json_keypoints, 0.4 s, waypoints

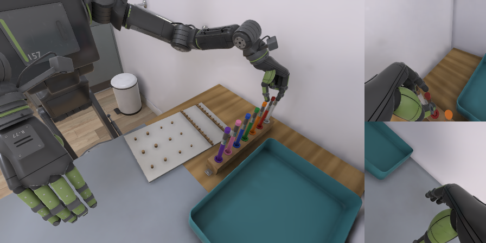R 524 -130 245, 0 0 -100, 100 0 0, 96, tips 15 -12 123, 21 106 124, 4 106 125, -13 107 122, -28 104 102. L 648 463 188, 35 -25 -90, -57 -82 1, 13, tips 15 -27 124, 15 -66 126, 7 -44 66, -10 -41 59, -22 -41 54. Base. Camera 769 -98 570, -48 49 -73, 70 71 2
{"right": {"points": [524.5, -129.6, 364.7, 466.3, -129.8, 244.8, 582.3, -129.8, 244.5], "thumb": [14.9, -12.0, 123.1], "index": [21.1, 105.6, 124.2], "middle": [3.9, 106.3, 125.3], "ring": [-12.5, 106.7, 121.6], "little": [-28.2, 104.4, 102.2]}, "left": {"points": [606.4, 492.9, 296.2, 638.7, 449.4, 187.8, 657.6, 476.9, 187.5], "thumb": [15.4, -27.0, 124.4], "index": [15.0, -66.2, 125.8], "middle": [6.8, -44.3, 66.3], "ring": [-10.0, -40.6, 59.4], "little": [-21.9, -40.8, 53.8]}, "base": [0.0, 0.0, 0.000]}

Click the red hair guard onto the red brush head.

{"right": {"points": [524.4, -130.0, 364.7, 466.1, -130.0, 244.9, 582.1, -130.0, 244.6]}, "left": {"points": [577.0, 491.5, 346.6, 608.7, 446.7, 238.6, 627.8, 473.0, 238.2], "thumb": [15.4, -27.9, 124.4], "index": [15.2, -66.2, 125.8], "middle": [6.3, -43.7, 72.2], "ring": [-10.0, -40.3, 64.7], "little": [-21.3, -39.5, 58.8]}, "base": [-0.1, 0.1, 0.000]}
